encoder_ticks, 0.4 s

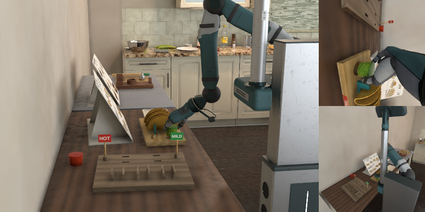R joints -70 52 133 -58 -56, 236 435 68, 62 25 -74, -37 93 0, 31, tips 15 14 124, 15 76 125, 6 44 65. Torso joints 807. Base. Camera -1429 691 597, 96 -12 -25, -12 -99 -1
1248,2640,3557,1384,1409,31,15,14,124,15,76,125,6,44,65,807,0,0,2048

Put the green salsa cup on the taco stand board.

1249,2647,3554,1378,1410,17,15,21,123,15,70,125,6,44,65,807,0,0,2048
